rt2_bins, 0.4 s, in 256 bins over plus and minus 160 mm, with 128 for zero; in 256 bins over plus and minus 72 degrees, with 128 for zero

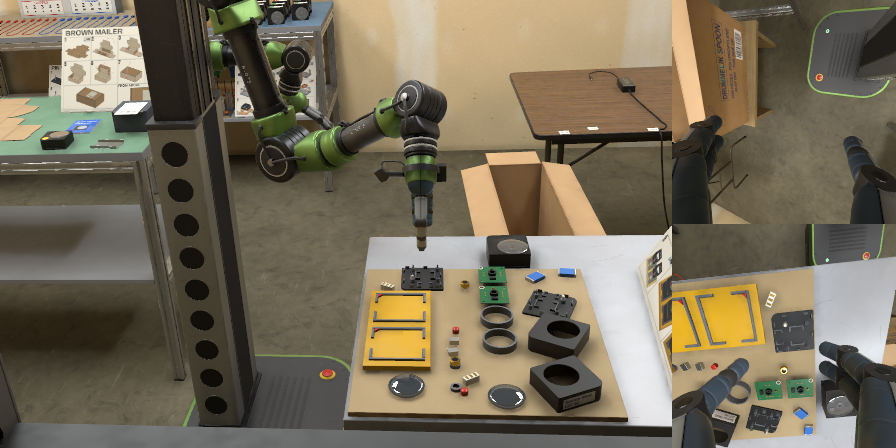R 459 -465 1061, 0 0 -100, 0 100 0, 76, tips 0 -47 145, 12 46 147, -12 46 147. L 137 219 982, 34 0 -94, -94 0 -34, 126, tips 0 75 145, 12 -74 147, -12 -74 147. Base. Camera 495 -1816 1762, -13 88 -45, 99 11 -6

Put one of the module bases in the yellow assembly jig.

0 129 132 113 128 128 128 102 128 128 128 128 128 128 128 128 128 128 129 128 128 128 128 0 128 128 128 128 128 128 128 128 128 128 128 128
